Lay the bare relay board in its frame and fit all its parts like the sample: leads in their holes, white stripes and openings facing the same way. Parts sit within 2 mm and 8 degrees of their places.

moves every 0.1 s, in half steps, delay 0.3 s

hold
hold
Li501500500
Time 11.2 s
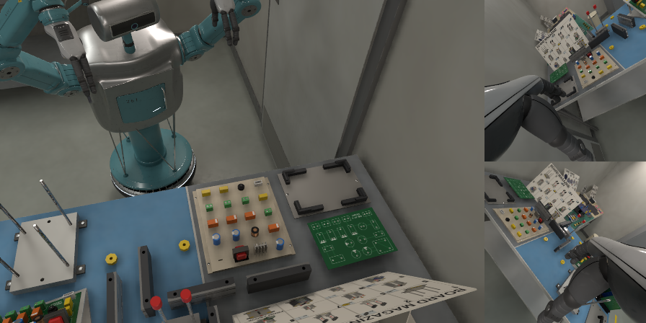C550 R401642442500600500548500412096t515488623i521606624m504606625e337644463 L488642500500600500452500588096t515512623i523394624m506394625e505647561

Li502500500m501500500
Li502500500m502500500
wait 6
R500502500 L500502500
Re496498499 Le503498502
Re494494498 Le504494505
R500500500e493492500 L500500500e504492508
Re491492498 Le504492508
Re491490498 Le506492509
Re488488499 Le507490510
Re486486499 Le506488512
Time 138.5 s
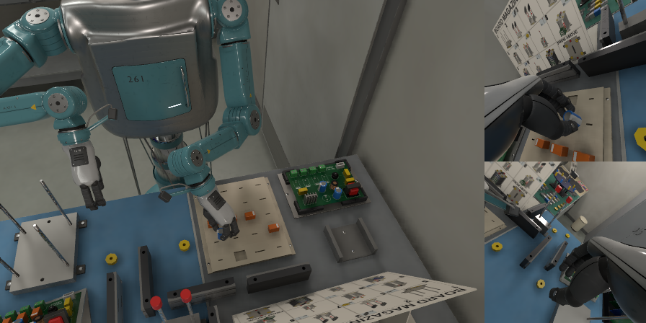C550 R419674373500600500524500403034t515523624i521571625m504571625e340634399 L492708371500600500424500565015t514467625i525438626m506437625e507684449

L590482539500552500500
L590484539500554500500
L590486539500554500500
L592488540502554501500
L592490540502556501500
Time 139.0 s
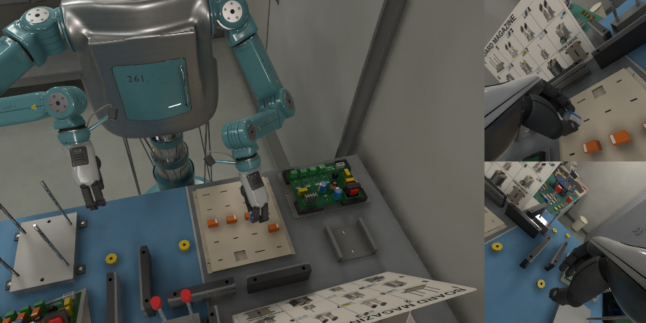C550 R419674374500600500524500403034t515523624i521571625m504571625e340634399 L515702381500600500460500592014t514467625i524438626m507437625e534681466

L592492540500556500500
L590494539500554500500
L592496537502552501500
L593498539500548503500
L592500540499546502500
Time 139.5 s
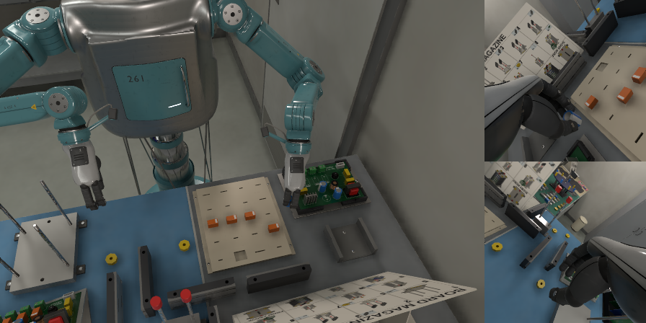C550 R419674374500600500524500403034t515523624i521571625m504571625e340634399 L539700392501600500510500600014t514467625i524438626m507437625e555666485

L590506539500542500500
L583516536500536500500
L553534522500524500500
L523550509501512498500
L503548502501504498500
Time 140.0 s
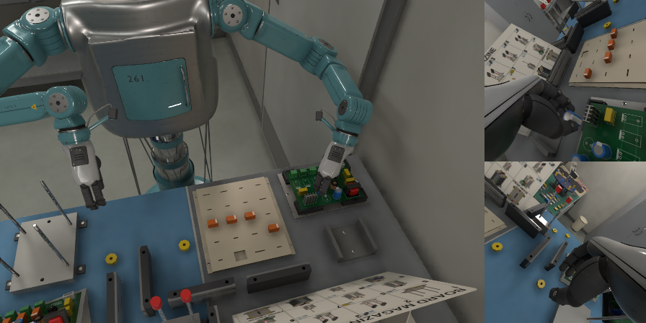C550 R419674374500600500524500403034t515523624i521571625m504571625e340634399 L563701402500600500547500588014t514467625i524438626m507437625e561657491

L499534502t503486496i498509497m499506497
hold
L500504500
hold
hold
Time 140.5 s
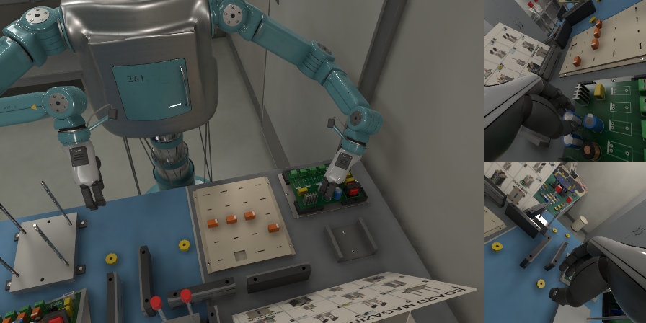C550 R419674374500600500524500403034t515523624i521571625m504571625e340634399 L566710404500600500552500586014t515467625i524438626m506438625e559660490

L499504502
L498506503
L498512503
L500514503
L502510501
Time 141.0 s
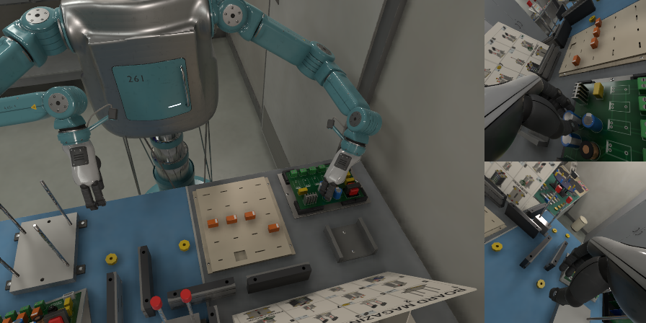C550 R419674374500600500524500403034t515523624i521571625m504571625e340634399 L566711404500600500552500586014t515467625i524438626m506438625e559660490

L500504500
hold
hold
hold
Lt502489497i499506498m500504499
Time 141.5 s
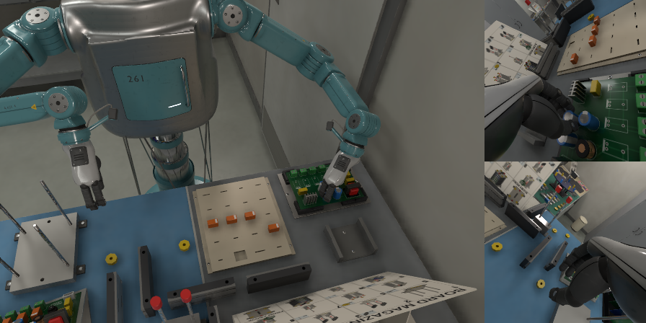C550 R419674374500600500524500403034t515523624i521571625m504571625e340634399 L566713404500600500552500586014t515467625i524438626m506438625e558661490

L500500500t501496499i500502499m500501499
Lt500501500i500499500m500499500
Lt500501500i500499500m500499500
L498500499t500502500i499498500m500498500
Lt500502500i500498500m500498500
L500496497t500506500i500494500m500494500
L500490497
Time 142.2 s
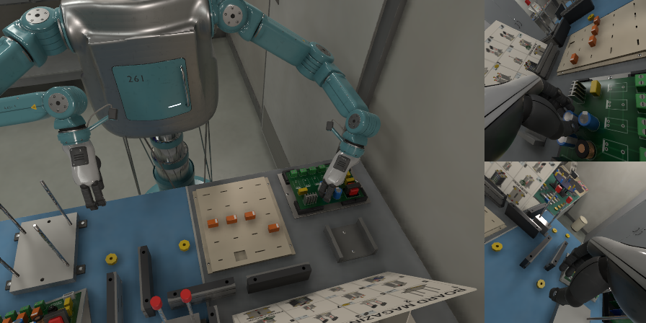C550 R419674374500600500524500403034t515523624i521571625m504571625e340634399 L566713404500600500552500586018t515469625i524437626m506436625e558661490

L500480500t500503499i500497499m500497500
L496470499500498500500i500500499m500501500
L478466493500490500500
L452468487500482500500
L427476481500474500500
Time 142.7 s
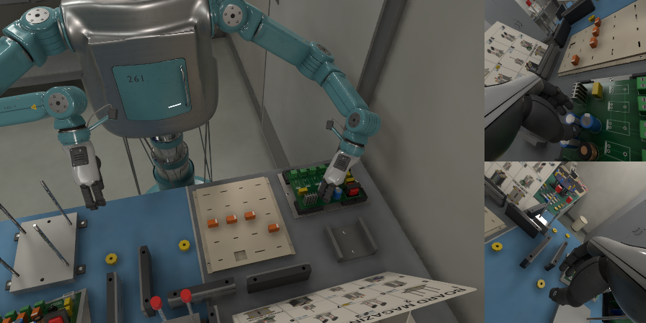C550 R419674374500600500524500403034t515523624i521571625m504571625e340634399 L565710404500600500552500586028t515474625i524431626m506431625e559660490

L412486475500468500500
L403496473499462502500e483530493
L401500472499460502500e474544481
L403504473499460502500e464554471
L404506472500460500500
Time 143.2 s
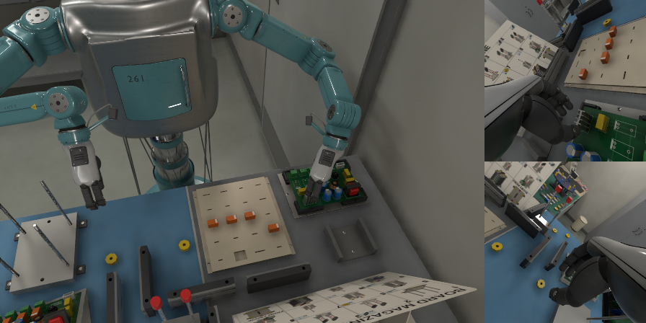C550 R419674374500600500524500403034t515523624i521571625m504571625e340634399 L551704400501600500535499594027t515474624i524432625m506432625e559660492

L403512473500460500500
L406514473500462500500
L410522474500464500500
L418530477498470499500
L446542485498480499500
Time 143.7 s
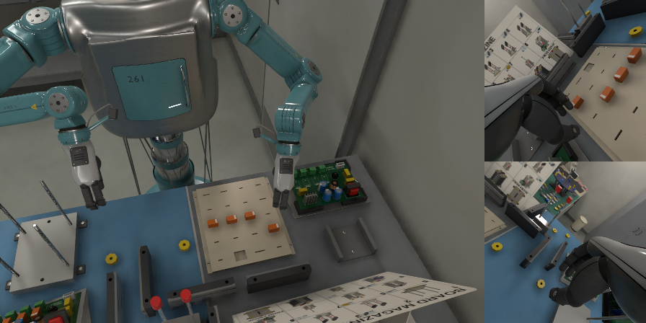C550 R419674374500600500524500403034t515523624i521571625m504571625e340634399 L523706392500600500496500600027t515474624i524432625m506432625e545677481

L476548495500488500500
L496540499
L500526500
L500512500
L500504500
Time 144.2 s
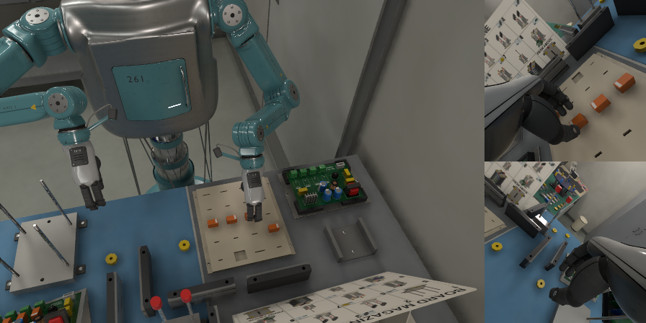C550 R419674374500600500524500403034t515523624i521571625m504571625e340634399 L509716388500600500476500597027t515474624i524432625m506432625e533685476

hold
hold
Lt500495500i500504500m500504500
hold
Li500504500m500504500
Lt500496500i500505500m501504500
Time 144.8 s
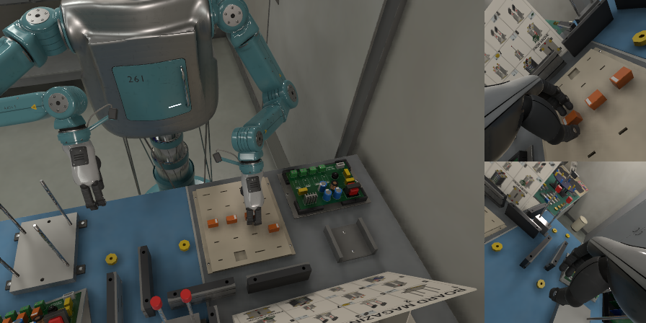C550 R419674374500600500524500403034t515523624i521571625m504571625e340634399 L509718388500600500476500597027t515474624i524432625m506432625e533686477

Lm501504500
Lt500496500i500505500m500505500
Lt500496500i500505500m500505500
Lt501500500i499501500m500501500
Lt501495498i499501499m500501499
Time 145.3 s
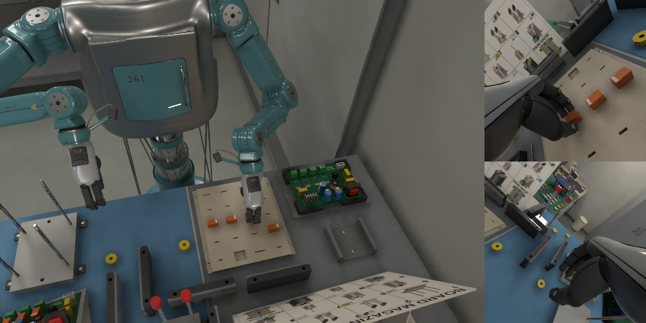C550 R419674374500600500524500403034t515523624i521571625m504571625e340634399 L509718388500600500476500597013t515468624i524439625m507440625e533685477

Lt501490497i499503499m499503498
Lt501487496i499505498m499505497
Lt501489497
Li499506498m500506498
Lm500505498
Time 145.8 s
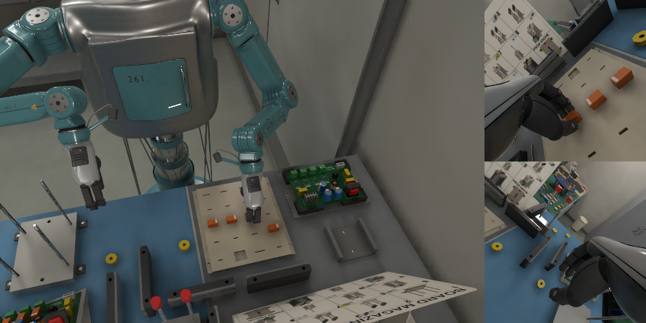C550 R419674374500600500524500403034t515523624i521571625m504571625e340634399 L509718388500600500476500597011t515466624i524440625m506441625e533685477

hold
Lt500489497
hold
hold
L500496500
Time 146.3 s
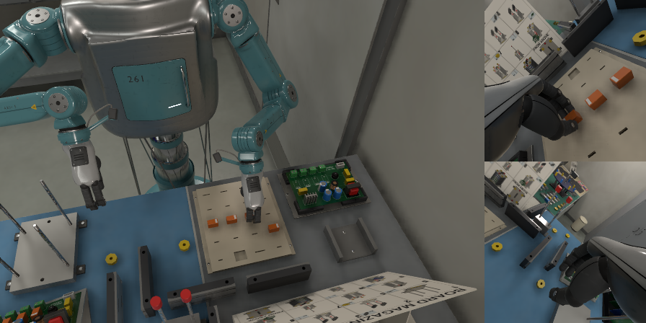C550 R419674374500600500524500403034t515523624i521571625m504571625e340634399 L509718388500600500476500597011t515466624i524440625m506441625e533685477

L500488500
L505476504500506500500
L512466507500520500500
L528460516500534500500
L550460527500542500500
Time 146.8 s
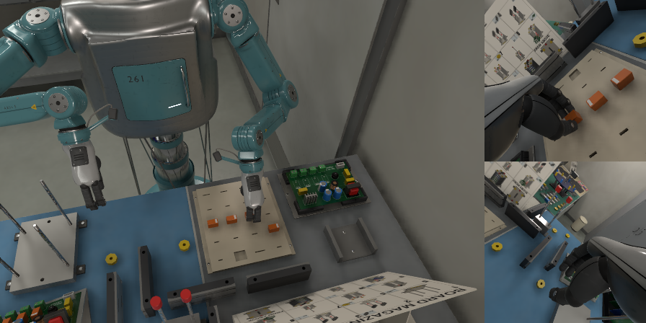C550 R419674374500600500524500403034t515523624i521571625m504571625e340634399 L509715388500600500478500597011t515466624i524441625m506441625e534685476

L566466536500548500500
L572472540502554501500
L575478543502556501500
L577480544502558501500
L577486544502560501500
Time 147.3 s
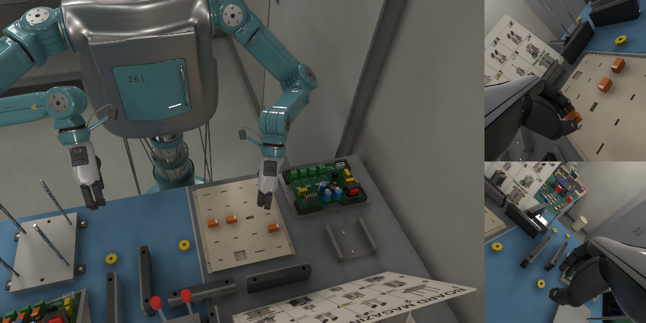C550 R419674374500600500524500403034t515523624i521571625m504571625e340634399 L520707394501600500511500599011t515466624i524441625m506441625e547675483

L578488542499562502500
L580492544499560502500
L578494542500560500500
L577498544502560501500
L577502544502556501500
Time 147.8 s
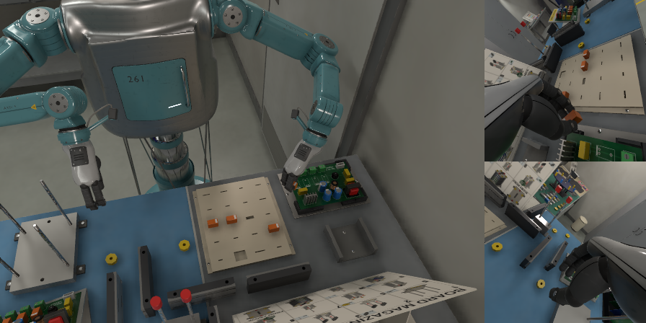C550 R419674374500600500524500403034t515523624i521571625m504571625e340634399 L542702407500600500565500576011t515466624i524441625m506441625e562654494

L577508544501552498500
L575516543501548498500
L558528535503538500500
L535542520503526500500
L513546509503516500500
